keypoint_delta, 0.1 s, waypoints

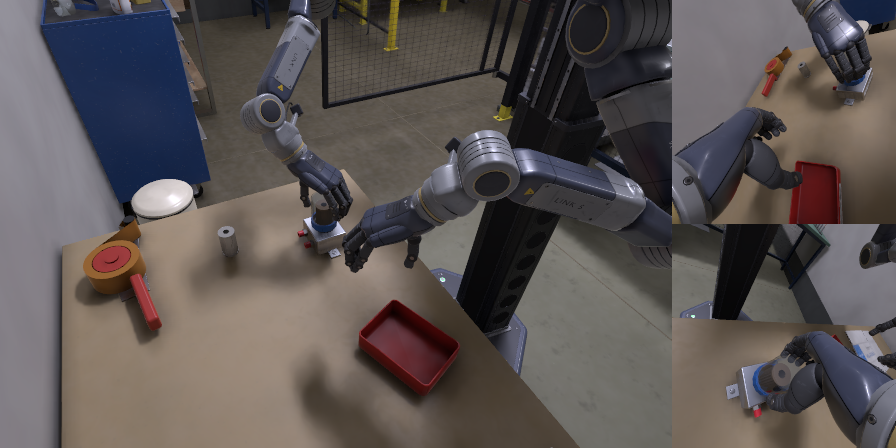R -22 586 702, 0 100 1, 96 0 -29, 61, tips 15 8 124, 21 84 125, 4 84 125, -12 85 122, -27 87 109. L 80 504 472, 0 100 0, 98 0 -18, 69, tips 15 -5 125, 21 -89 126, 4 -89 125, -12 -90 122, -27 -88 110. Base. Camera 1471, 0 67 74, 100 -1 0

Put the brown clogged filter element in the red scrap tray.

R501500501512500514486500480t500501500i500501500m500500500r500500500l500500500 L500500500505500500496500500t500500500i500500500m500501500r500500500l499496499 B500500500
